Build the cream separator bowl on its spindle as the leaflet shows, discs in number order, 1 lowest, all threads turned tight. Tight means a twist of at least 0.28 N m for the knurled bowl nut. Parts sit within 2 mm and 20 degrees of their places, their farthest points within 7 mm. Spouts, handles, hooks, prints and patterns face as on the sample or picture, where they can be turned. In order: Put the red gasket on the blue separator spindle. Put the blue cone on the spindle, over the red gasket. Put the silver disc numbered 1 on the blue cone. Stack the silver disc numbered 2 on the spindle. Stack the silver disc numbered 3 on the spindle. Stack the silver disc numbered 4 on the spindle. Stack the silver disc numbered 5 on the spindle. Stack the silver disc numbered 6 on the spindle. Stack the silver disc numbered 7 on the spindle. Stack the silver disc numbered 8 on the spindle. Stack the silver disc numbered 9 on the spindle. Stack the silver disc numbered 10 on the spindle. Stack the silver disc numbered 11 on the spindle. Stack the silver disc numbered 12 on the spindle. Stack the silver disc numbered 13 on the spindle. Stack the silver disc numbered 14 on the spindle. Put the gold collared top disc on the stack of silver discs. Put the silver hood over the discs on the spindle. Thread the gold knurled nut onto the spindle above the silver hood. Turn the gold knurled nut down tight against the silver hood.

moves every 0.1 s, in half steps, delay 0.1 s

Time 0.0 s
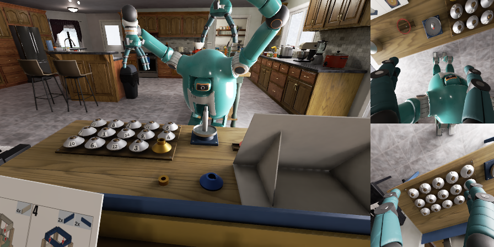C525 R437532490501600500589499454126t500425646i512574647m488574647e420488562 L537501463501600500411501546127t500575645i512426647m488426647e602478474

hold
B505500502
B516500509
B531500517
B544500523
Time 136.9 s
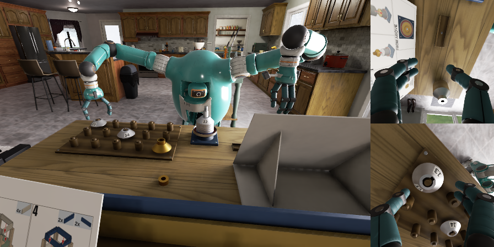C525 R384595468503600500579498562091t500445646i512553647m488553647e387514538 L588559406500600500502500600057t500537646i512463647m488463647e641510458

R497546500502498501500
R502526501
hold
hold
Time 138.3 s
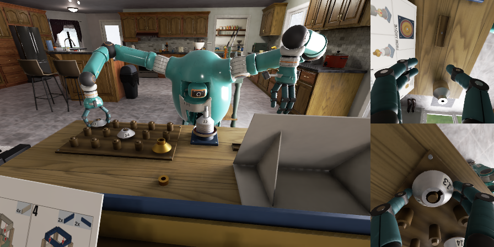C525 R383603468502600501578498563080t500451646i512547647m488548647e387515536 L588559406500600500502500600057t500537646i512463647m488463647e641510458

Rt500499500i500500499m500501500
Rt500504500i500498500m500499500
Rt500509500i500494500m500495500
R500496500t500511500i500492500m500493500
R500474500t500509500m500492500
R504450498i500492500
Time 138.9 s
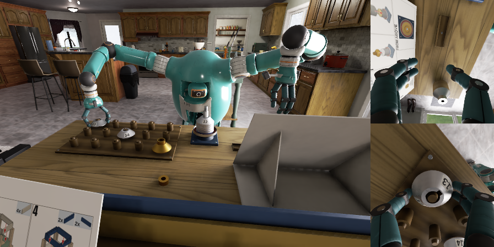C525 R383602468502600501578498563077t500452646i512546647m488546647e387515537 L588559406500600500502500600057t500537646i512463647m488463647e641510458

R521438496498498499500
R543438491t500509500
R571450484500498500500
R592466480502496501500
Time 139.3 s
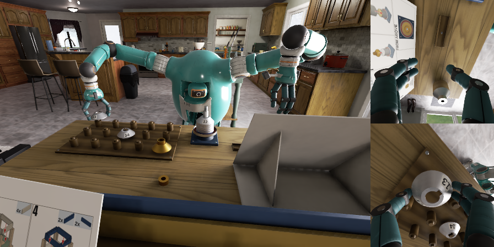C525 R390589467502600500577498563077t500451646i512545647m488546647e388513539 L588559406500600500502500600057t500537646i512463647m488463647e641510458

R602476481e507478465
R603478479500496500500
R603476479
R603476479500498497500
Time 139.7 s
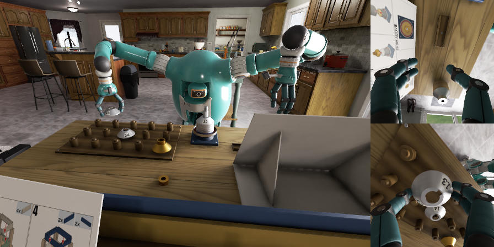C525 R412583462501600501575499566077t500451646i512545647m488546647e389508530 L588559406500600500502500600057t500537646i512463647m488463647e641510458

R601476478500496497500
R603476479500496500500e525466436
R603476479500496500500e533460432
R604474477e539460431
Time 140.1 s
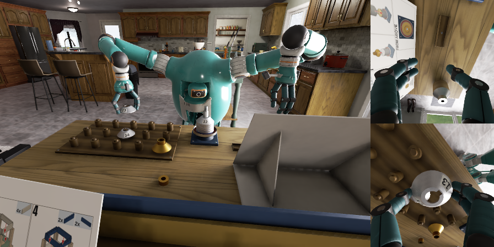C525 R435578458501600501574498568077t500451646i512545647m488546647e395501516 L588559406500600500502500600057t500537646i512463647m488463647e641510458

R601474478498498499500
R603476479500496500500
R603476479
R603476479500496497500
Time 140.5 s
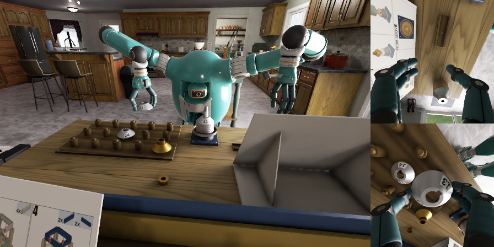C525 R458573453501600501572498569077t500451646i512545647m488546647e406494500 L588559406500600500502500600057t500537646i512463647m488463647e641510458

R603476479e567468441
R601476478500496500500
R601474478
R603476479498498499500
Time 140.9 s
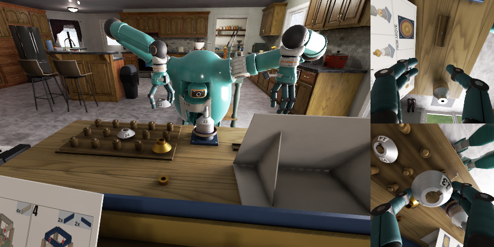C525 R480567449501600501570498571077t500451646i512545647m488546647e422488487 L588559406500600500502500600057t500537646i512463647m488463647e641510458

R603478479498496499500
R603478479
R603482479498496499500e590490464
R603488479498496499500e592494468
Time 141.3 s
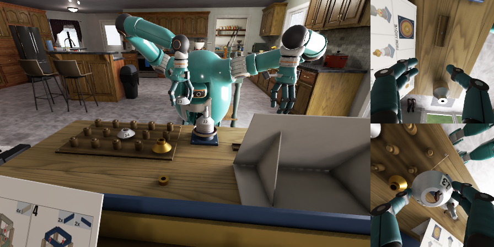C525 R503563444502600501569498573077t500451646i512545647m488546647e441485477 L588559406500600500502500600057t500537646i512463647m488463647e641510458

R603494479
R592502480500498500500
R561522487
R531538493498498499500
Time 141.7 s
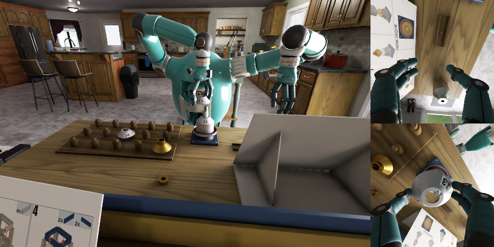C525 R524562440501600502567498574077t500452646i512545647m488546647e458488471 L588559406500600500502500600057t500537646i512463647m488463647e641510458

R507546498
R500544500
R500528500
R500510500
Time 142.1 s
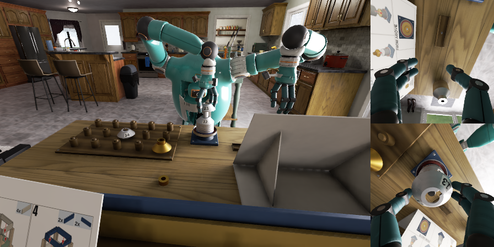C525 R526572440502600501567498575077t500451646i512545647m488546647e460491468 L588559406500600500503500600057t500537646i512463647m488463647e641510458

hold
hold
R498512499502500501500
R498526499503500505500
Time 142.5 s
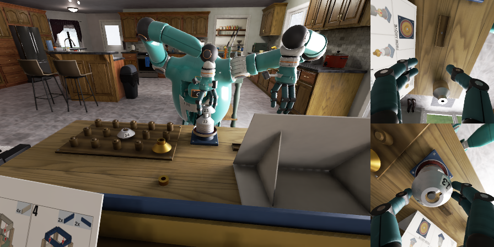C525 R526572440502600501567498575077t500451646i512545647m488546647e460492468 L588559406500600500502500600057t500537646i512463647m488463647e641510458

R498532499
R497528500
R499526502
R500524500t500507500i500494500m500495500
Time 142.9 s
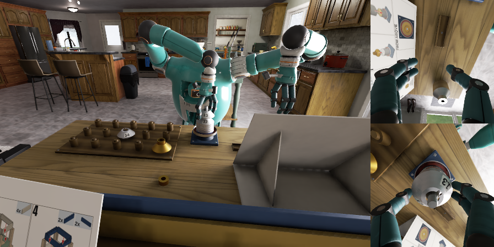C525 R526579440500600502567498575077t500452646i512545647m488546647e462495466 L588559406500600500502500600057t500537646i512463647m488463647e641510458

R500524500t500502500i500498500m500498500
R500522500t500499500i500501500m500501500
Rt500498500i500502500m500502500
Rt500497500i500504500m500504500
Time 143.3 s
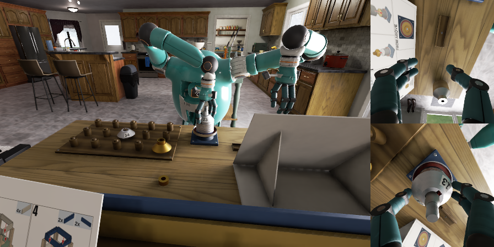C525 R526584440500600503567498574079t500450646i512546647m488547647e462497465 L588559406500600500502500600057t500537646i512463647m488463647e641510458

R500500500t500497500i500504500m500504500
Ri500504500
R498496503t500498500i500504500m500503500
R485480513t500498500i500504500m500503500
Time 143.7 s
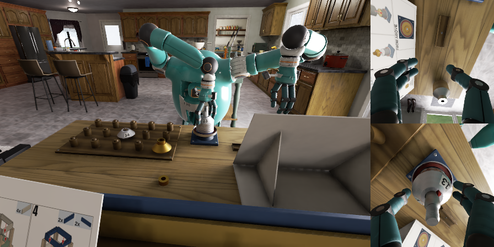C525 R526584440500600502567498575086t500447646i512551647m488550647e462496465 L588559406500600500502500600057t500537646i512463647m488463647e641510458

R470462525
R454454540
R439456546
R418476530501502498500e422472538
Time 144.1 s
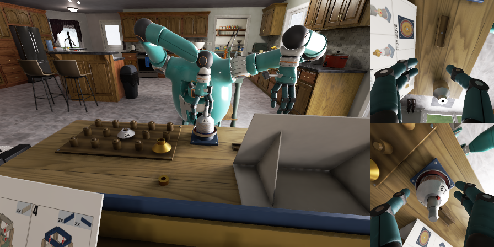C525 R518576446500600502567499575091t500446646i512554647m488553647e451489471 L588559406500600500502500600057t500537646i512463647m488463647e641510458

R400498508503504500500
R391514493502506501500
R390520488500506500500
R391520486500506500500
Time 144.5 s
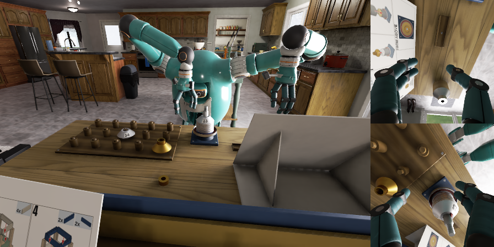C525 R496576448500600502569498572091t500446646i512554647m488553647e432489478 L588559406500600500502500600057t500537646i512463647m488463647e641510458

R393520487500506500500
R394520486500504500500
R393520484500504500500
R391522486500506500500e440522544
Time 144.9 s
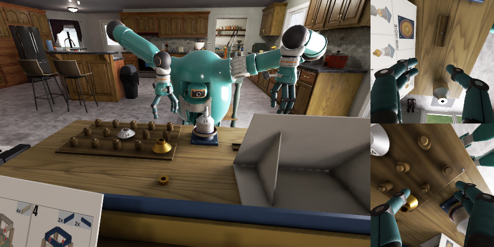C525 R473580444501600502572498570091t500445646i512554647m488553647e415495487 L588559406500600500502500600057t500537646i512463647m488463647e641510458

R393520487500506500500e448520543
R394520486500506500500e452524541
R394522486500506500500e456526539
R396530487500506500500e463528534
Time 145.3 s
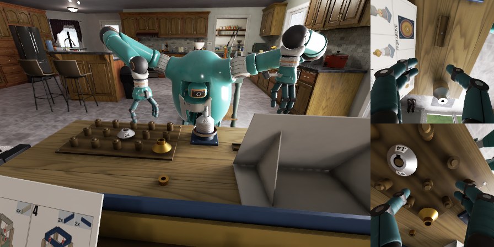C525 R449585441502600502575497566091t500445646i512554647m488553647e404500497 L588559406500600500502500600057t500537646i512463647m488463647e641510458

R406536487499506502500
R433556491499504502500
R464566494498504499500
R486562499
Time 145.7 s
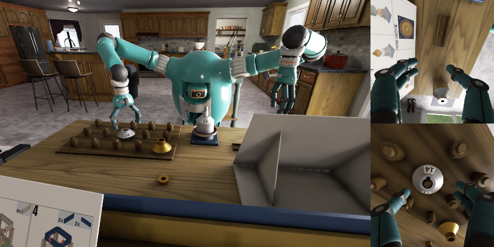C525 R432595439503600501577497564091t500445646i512554647m488553647e399507499 L588559406500600500502500600057t500537646i512463647m488463647e641511458

R496546499
R503524500
hold
R500500500
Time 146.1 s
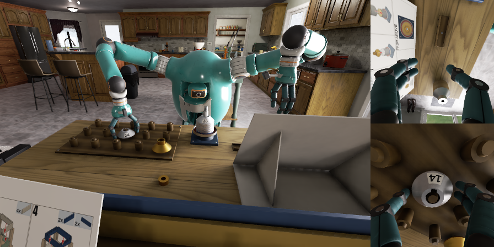C525 R431603439503600501578497563091t500445646i512554647m488553647e399510497 L588559406500600500502500600057t500537646i512463647m488463647e641511458

R500500500
Rt500506500i500496500m500497500
Rt500507500i500495500
Ri500495500m500496500
Rt500502500i500495500m500496500
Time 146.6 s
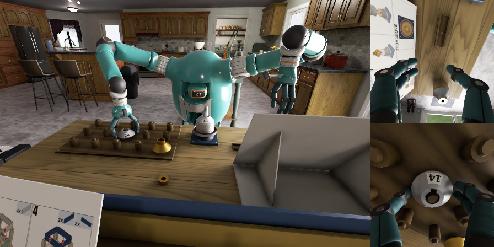C525 R431603439503600501578497563083t500451646i512550647m488551647e399510498 L588559406500600500502500600057t500537646i512463647m488463647e641511458

Ri500495500
Rt500498500i500495500m500496500
Rt500496500i500501500m500496500
Ri500501500m500496500
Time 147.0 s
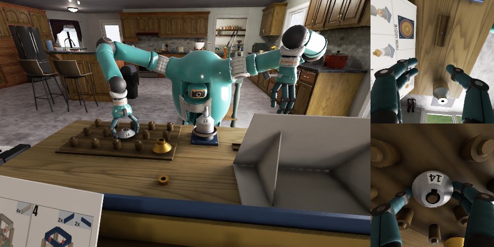C525 R431603439503600501578497563080t500450646i512546647m488547647e399510498 L588559406500600500502500600057t500537646i512463647m488463647e641511458

Rm500496500
Rm500496500
Rm500500499
Rt500507500i500497500m500499500
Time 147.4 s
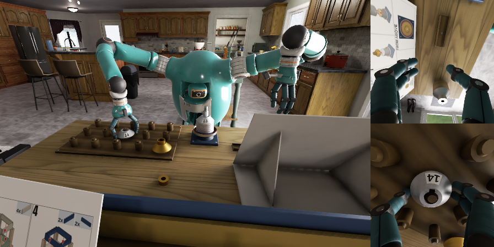C525 R431603439503600501578497563082t500447646i512547647m488544647e399510498 L588559406500600500502500600057t500537646i512463647m488463647e641511458

Rt500511500i500494500m500496500
Rt500512500i500493500m500493500
R500496500i500494500m500491499
R500474500i500493500m500489499
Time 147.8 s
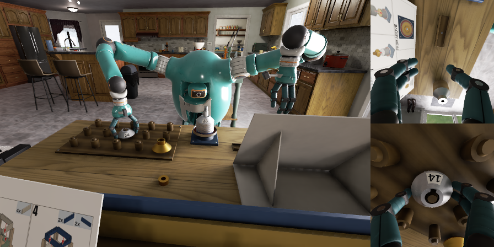C525 R431603439503600501578497563077t500451646i512545647m488545647e399510498 L588559406500600500502500600057t500537646i512463647m488463647e641511458

R503450500500502500500
R517434501500510500500m500491500e510464510
R536432500502516501500e515462504
R564442499500516503500e523468487
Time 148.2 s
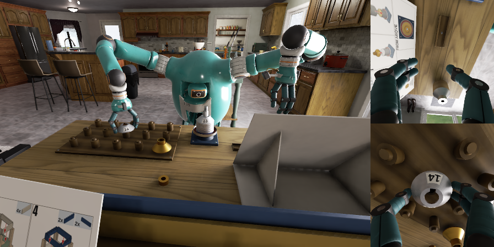C525 R433592439503600500581497559077t500451646i512545647m488544647e400503500 L588559406500600500502500600057t500537646i512463647m488463647e641510458

R588456501500516500500e534468473
R601458501500516500500
R601462501500516500500
R601462501500516500500
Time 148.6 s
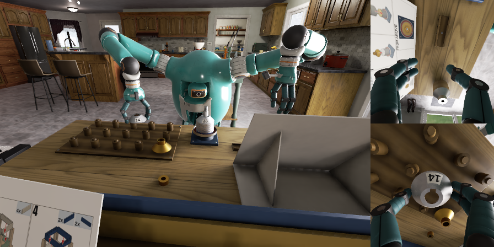C525 R452582439502600500587498549077t500451646i512545647m488544647e409496493 L588559406500600500502500600057t500537646i512463647m488463647e641510458

R601462501498518499500
R601462501498518499500e562464467
R601462501501518498500e569464467
R600460499501518498500
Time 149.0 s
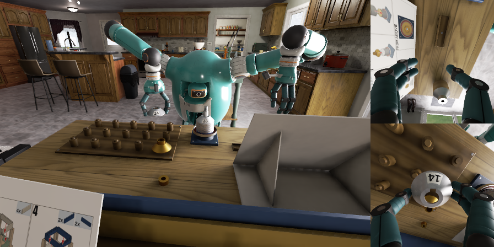C525 R475573439502600500593498537077t500451646i512545647m488544647e422489485 L588559406500600500502500600057t500537646i512463647m488463647e641510458

R601462501500516500500
R602462499498516499500
R602466499498518499500
R604472500498518499500
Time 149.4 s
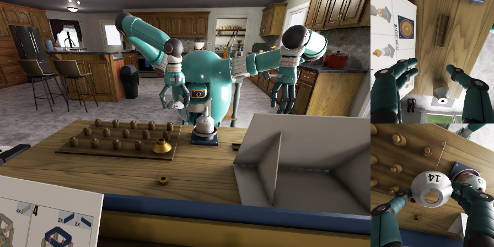C525 R497565439502600500597498524077t500451646i512545647m488544647e439483479 L588559406500600500502500600057t500537646i512463647m488463647e641510458

R604478500498518499500
R601488501500516500500
R594500500500514500500
R566520501498510499500
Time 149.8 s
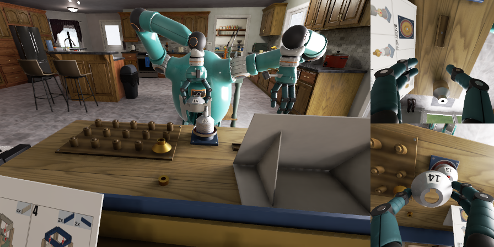C525 R520561440502600500599498511077t500451646i512545647m488544647e458482475 L588559406500600500502500600057t500537646i512463647m488463647e641510458

R530538501
R507546501
R500546500
R500528500
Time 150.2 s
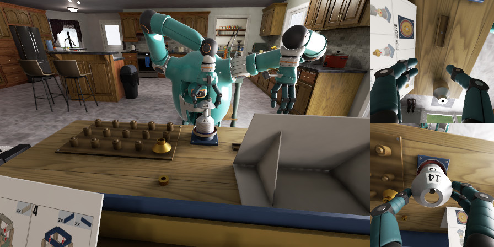C525 R526570440502600499600498508077t500451646i512545647m488544647e463485472 L588559406500600500503500600057t500537646i512463647m488463647e641510458

hold
hold
R498500499500502500500
hold
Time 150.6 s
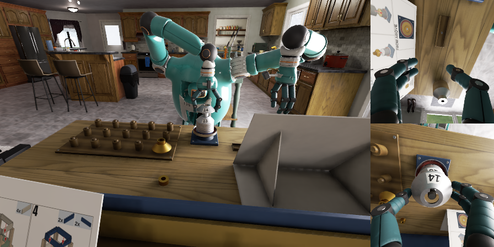C525 R526572440502600499600498508077t500451646i512545647m488544647e463485472 L588559406500600500502500600057t500537646i512463647m488463647e641510458

hold
R502514501500498503500
R503530500502498504500e519510492
R501540498
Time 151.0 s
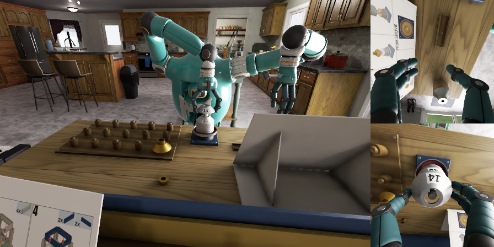C525 R526574440501600499600499508077t500451646i512545647m488544647e465486471 L588559406500600500502500600057t500537646i512463647m488463647e641510458

R500542500t500508500i500496500m500493500
R499534502t500503500i500499500m500498500
R500524500500498500500t500499500i500501500m500501500
R500512500t500498500i500502500m500502500
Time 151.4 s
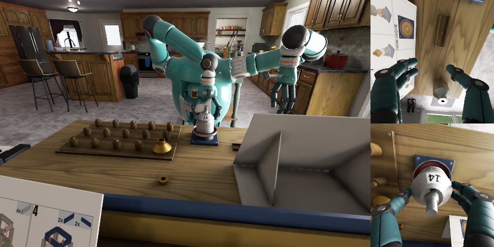C525 R526582440501600500600499508078t500450646i512545647m488545647e466489469 L588559406500600500502500600057t500537646i512463647m488463647e641510458

Rt500497500i500503500m500503500
R500500500t500496500i500504500m500504500
Rt500497500i500505500m500504500
Rt500500499
